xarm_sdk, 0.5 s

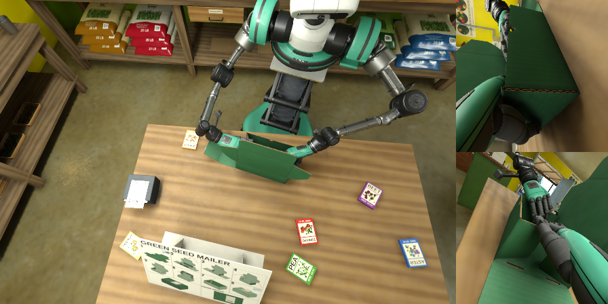R 547 -118 793, -7 48 -88, 11 88 47, 26, tips 51 106 74, 27 141 100, 4 153 102, -17 145 97, -39 124 84. L 568 105 810, 66 -1 -75, -17 97 -16, 10, tips 12 -32 124, 21 -56 124, 4 -58 124, -13 -59 122, -27 -61 109. Base. Camera 975 16 1778, -36 -18 -91, -37 93 -4
right.set_servo_cartesian([546.7, -118.5, 792.6, 151.8, -6.5, 176.4])
right.set_gripper_position(234)
right.move_thumb(50.7, 105.6, 73.9)
right.move_index(26.5, 140.7, 100.5)
right.move_middle(4.3, 153.4, 101.9)
right.move_ring(-17.3, 144.6, 97.3)
right.move_little(-38.7, 124.2, 83.7)
left.set_servo_cartesian([568.3, 105.3, 810.2, -167.9, 39.9, -162.4])
left.set_gripper_position(88)
left.move_thumb(12.1, -31.9, 124.5)
left.move_index(20.6, -55.5, 123.8)
left.move_middle(4.4, -58.3, 124.1)
left.move_ring(-13.0, -58.9, 121.6)
left.move_little(-27.1, -61.1, 109.5)
base.move(0.0, 0.0, 0.0)

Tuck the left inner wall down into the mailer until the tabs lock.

right.set_servo_cartesian([545.0, -118.7, 777.8, 153.1, -8.6, 176.1])
right.set_gripper_position(248)
right.move_thumb(48.3, 104.4, 76.6)
right.move_index(26.9, 143.5, 96.9)
right.move_middle(4.1, 152.7, 102.0)
right.move_ring(-17.2, 144.6, 97.3)
right.move_little(-40.9, 117.2, 90.6)
left.set_servo_cartesian([570.7, 105.0, 807.2, -166.0, 40.9, -161.7])
left.set_gripper_position(4)
left.move_thumb(17.2, -53.3, 116.8)
left.move_index(20.6, -50.3, 121.5)
left.move_middle(4.4, -55.4, 123.1)
left.move_ring(-12.6, -56.8, 120.5)
left.move_little(-27.6, -59.5, 109.2)
